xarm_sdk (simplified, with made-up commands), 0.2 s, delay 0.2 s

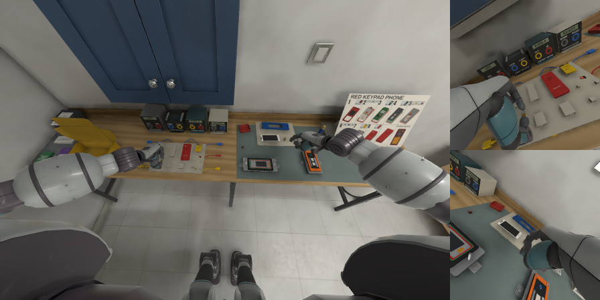R 566 -384 94, -1 0 -100, 98 17 -1, 0, tips 44 96 117, 40 136 150, 7 50 80. L 509 364 40, 1 -9 -100, -99 -10 0, 8, tips 24 -37 132, 26 -78 135, 9 -54 88. Base. Head 2 56. Camera 111 3 758, 56 2 -83, 3 -100 0
right.set_servo_cartesian([565.9, -383.6, 94.3, -179.7, -0.3, 100.0])
right.set_gripper_position(0)
right.move_thumb(44.2, 95.9, 116.9)
right.move_index(40.3, 136.1, 149.6)
right.move_middle(7.3, 49.7, 80.2)
left.set_servo_cartesian([509.1, 363.7, 40.0, 179.9, -5.0, -84.2])
left.set_gripper_position(58)
left.move_thumb(24.1, -37.4, 132.3)
left.move_index(26.2, -77.6, 135.2)
left.move_middle(8.6, -54.3, 88.0)
base.move(0.0, 0.0, 0.0)
head.move(2.0, 56.0)

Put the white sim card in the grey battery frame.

right.set_servo_cartesian([565.7, -383.8, 93.7, -179.6, -0.3, 100.0])
right.set_gripper_position(3)
right.move_thumb(44.2, 95.8, 116.9)
right.move_index(40.5, 135.2, 149.8)
right.move_middle(7.3, 49.7, 80.1)
left.set_servo_cartesian([501.6, 273.4, 66.3, 179.5, -5.1, -79.7])
left.set_gripper_position(47)
left.move_thumb(24.1, -38.4, 132.3)
left.move_index(26.2, -75.5, 134.3)
left.move_middle(8.6, -54.3, 87.9)
base.move(-0.1, 0.0, 0.0)
head.move(1.8, 56.0)
